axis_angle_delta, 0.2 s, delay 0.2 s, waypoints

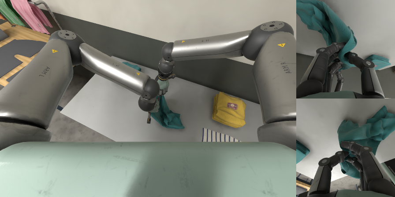R 522 -72 989, -1 7 -100, -84 -54 -3, 0, tips 0 0 141, 23 -2 142, 0 16 149, -23 4 144. L 414 -22 986, 36 -11 -93, 17 98 -5, 2, tips 0 5 141, 23 -7 146, 0 -15 148, -23 -2 144. Base. Head 0 60. Camera 123 0 1597, 49 0 -87, 0 -100 0

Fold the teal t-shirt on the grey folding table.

right position: 3.3 -2.4 9.9; rotation: 0.42 -0.64 0.64 8.6; thumb: 0.0 1.2 -0.7; index: 0.0 -0.1 0.0; middle: 0.0 -2.1 -0.8; ring: 0.0 -0.7 -0.3
left position: 2.1 -1.6 9.5; rotation: 0.91 -0.34 -0.24 7.3; gripper: 0.0; thumb: 0.0 -1.5 -0.8; index: 0.0 1.0 -0.5; middle: 0.0 1.8 -0.7; ring: 0.0 0.4 -0.2
base: 0.0 0.0 0.0
head: 0.0 -0.1
